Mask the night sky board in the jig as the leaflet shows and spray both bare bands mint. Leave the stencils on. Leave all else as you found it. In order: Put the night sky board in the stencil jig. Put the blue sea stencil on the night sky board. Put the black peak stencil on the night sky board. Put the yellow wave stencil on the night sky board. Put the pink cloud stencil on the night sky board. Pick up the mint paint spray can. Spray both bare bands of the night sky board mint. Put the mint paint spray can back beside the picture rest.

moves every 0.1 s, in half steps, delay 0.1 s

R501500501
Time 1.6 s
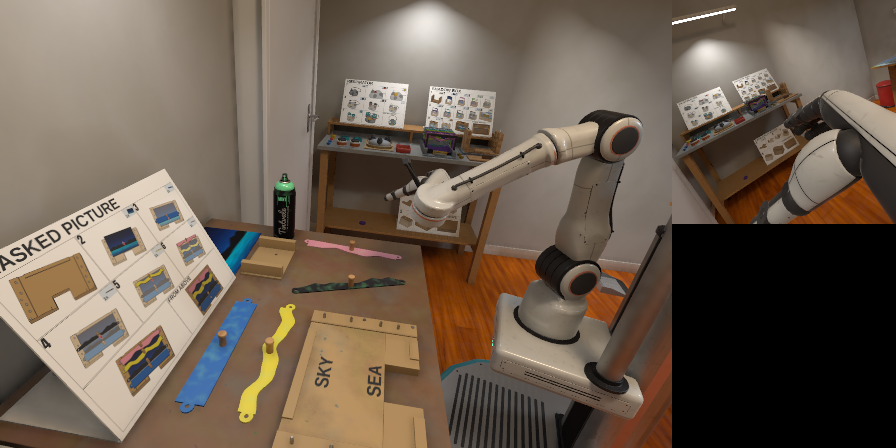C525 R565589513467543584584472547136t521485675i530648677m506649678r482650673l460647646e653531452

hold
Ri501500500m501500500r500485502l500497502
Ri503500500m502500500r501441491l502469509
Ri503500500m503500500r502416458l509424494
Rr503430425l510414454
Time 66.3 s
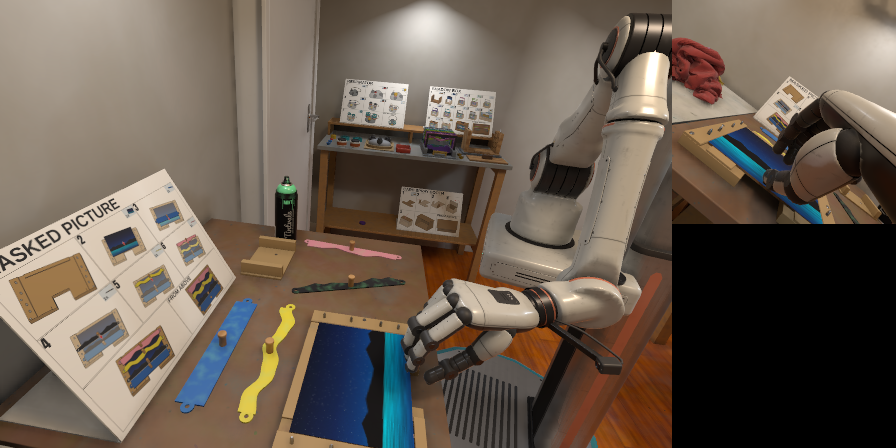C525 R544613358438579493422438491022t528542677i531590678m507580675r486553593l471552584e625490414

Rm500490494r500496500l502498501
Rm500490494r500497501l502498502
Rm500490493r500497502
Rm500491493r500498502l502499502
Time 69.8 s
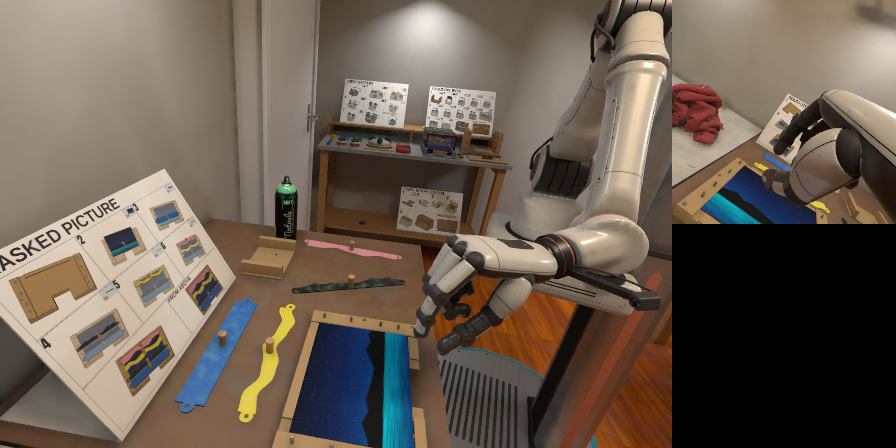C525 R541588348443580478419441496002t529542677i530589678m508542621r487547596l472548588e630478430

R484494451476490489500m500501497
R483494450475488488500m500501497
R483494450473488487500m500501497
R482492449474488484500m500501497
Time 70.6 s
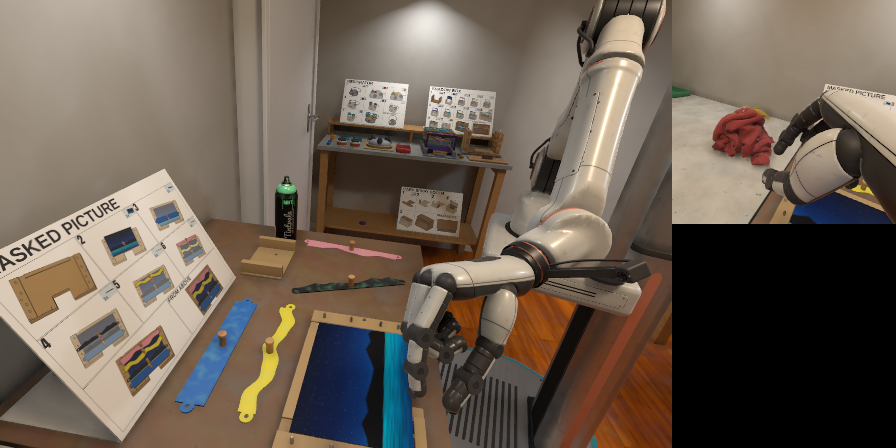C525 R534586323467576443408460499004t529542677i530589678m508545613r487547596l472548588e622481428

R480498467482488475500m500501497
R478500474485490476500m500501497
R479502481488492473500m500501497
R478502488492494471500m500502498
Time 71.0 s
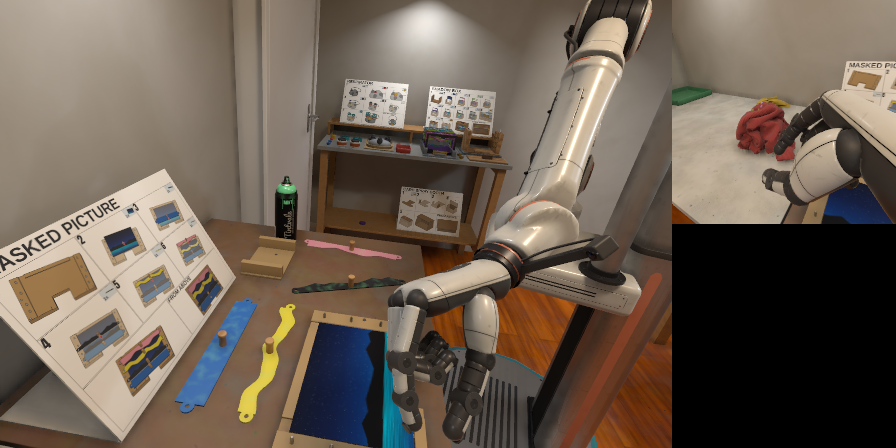C525 R531586314486572432403477496004t529542677i530589678m508546609r487547596l472548588e617483428

R475502496495496474500m500502498
R473502504498498474500m500502498
R471504511502500476500m500501497
R466504519506504478500m500501497
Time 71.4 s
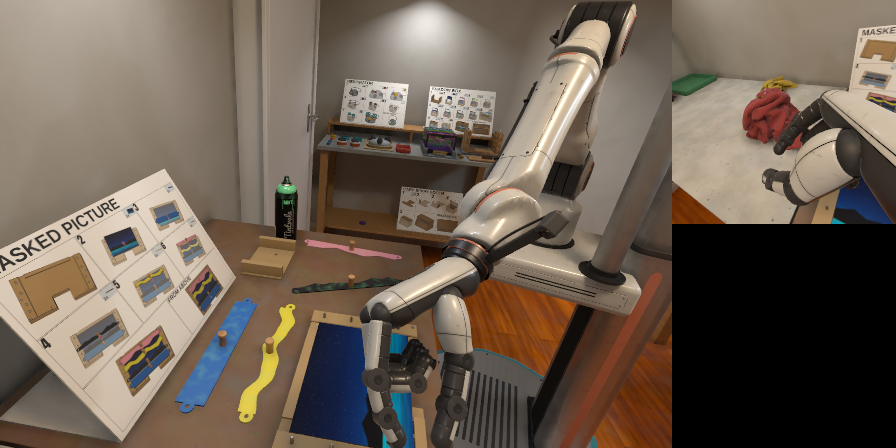C525 R526588312503571429400497494006t529542677i530589678m508549606r487547596l472548588e611485428

R460504527508508479500m500502497
R457504533509510480500
R451502544512514483500
R446500551515518486500
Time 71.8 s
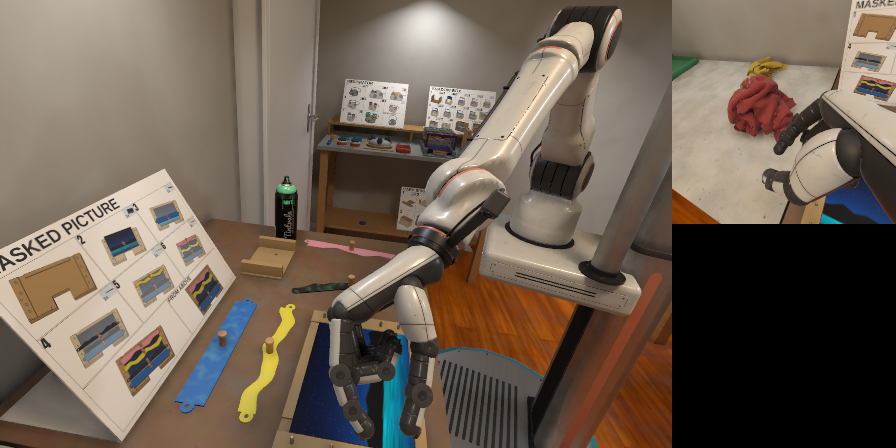C525 R519589317511573433401514499007t529542677i530589678m508551602r487547596l472548588e607487429

R440498556516520488500
R437496562516524491500
R436492566516526493500
R433486572517530498500
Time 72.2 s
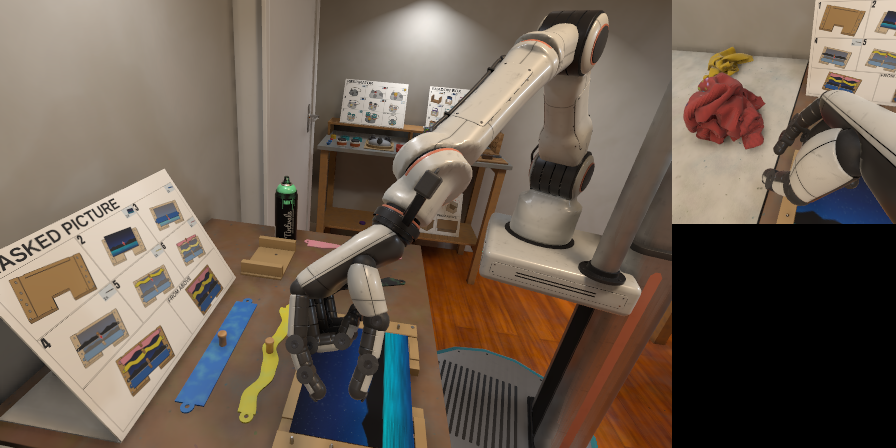C525 R506590329509579439404523516007t529542677i530589678m508551602r487547596l472548588e603489430

R433482575516530499500
R434480573514532503500
R436478575513532505500
R439472575513532505500
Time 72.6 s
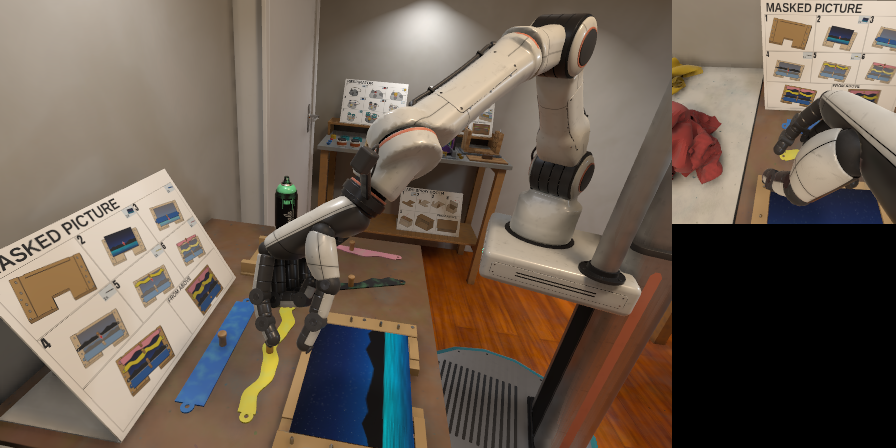C525 R490587346497585447411522540007t529542677i530589678m508551602r487547596l472548588e599490431

R441468575513532507500
R447468572511532509500
R450468569510530510500
R456468564507526510500
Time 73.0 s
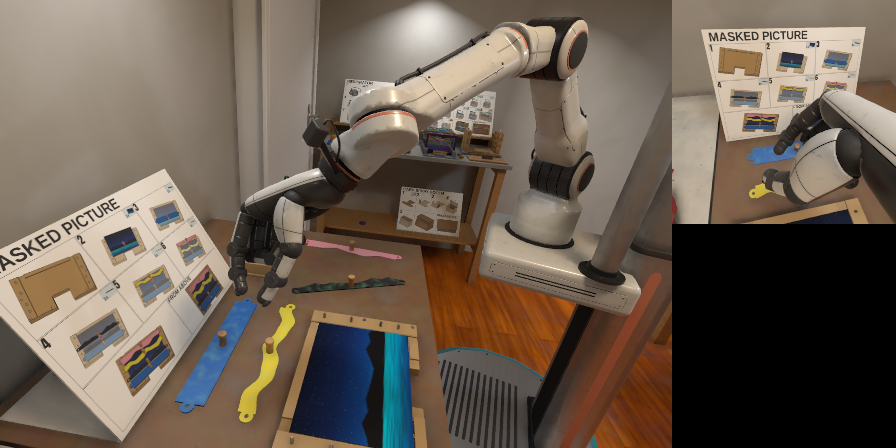C525 R476581363482588457422514562007t529542677i530589678m508551602r487547596l472548588e597492433

R463468557507524510500
R467468553505524511500
R472470546505520511500
R478474538505516509500
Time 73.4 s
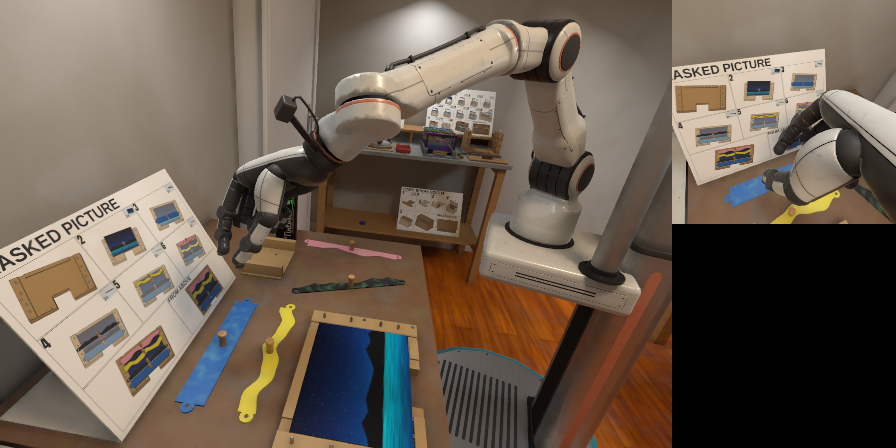C525 R465574376468588465435506576007t529542677i530589678m508551602r487547596l472548588e595493434

R485480531503514506500
R489484524503512506500
R494488517501508504500
R497492508
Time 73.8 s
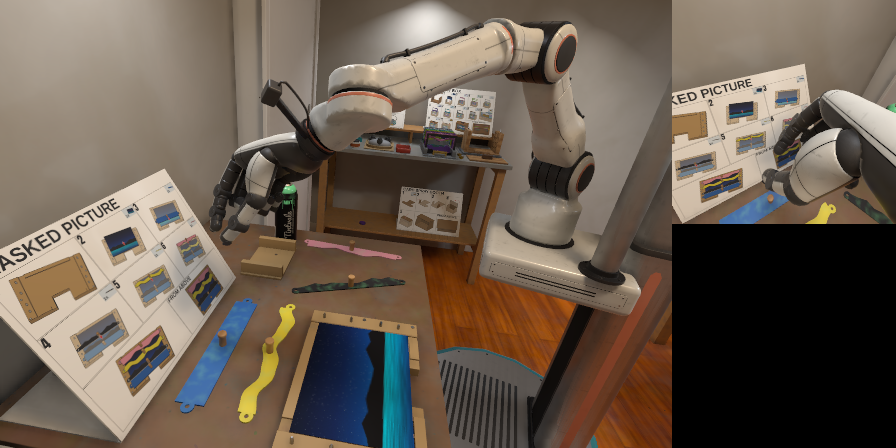C525 R460569384460587471444501583007t529542677i530589678m508551602r487547596l472548588e593493434

hold
R501498501501500501500
hold
hold
